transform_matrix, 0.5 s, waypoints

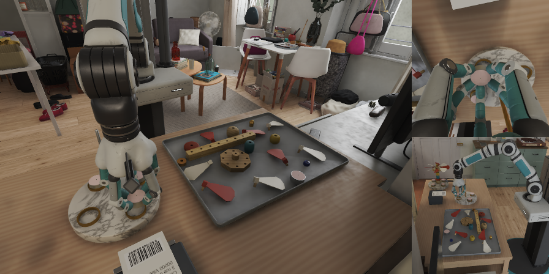R 623 -199 77, -1 1 -100, -91 -41 0, 30, tips 0 -29 146, 28 -8 147, 13 18 146, -11 15 144, -20 -4 149. Base. Camera 959 -258 431, -68 47 -56, 55 83 3
matrix: 0.413 -0.911 -0.008 0.623 -0.911 -0.413 0.010 -0.199 -0.013 0.003 -1.000 0.077; gripper: 0.030; thumb: 0.000 -0.029 0.146; index: 0.028 -0.008 0.147; middle: 0.013 0.018 0.146; ring: -0.011 0.015 0.144; little: -0.020 -0.004 0.149
base: 0.000 0.000 0.000

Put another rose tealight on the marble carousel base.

matrix: 0.394 -0.919 -0.003 0.622 -0.919 -0.394 -0.002 -0.209 0.001 0.004 -1.000 0.059; gripper: 0.016; thumb: 0.000 -0.023 0.142; index: 0.013 -0.004 0.141; middle: 0.007 0.007 0.141; ring: -0.007 0.012 0.142; little: 0.000 -0.002 0.139
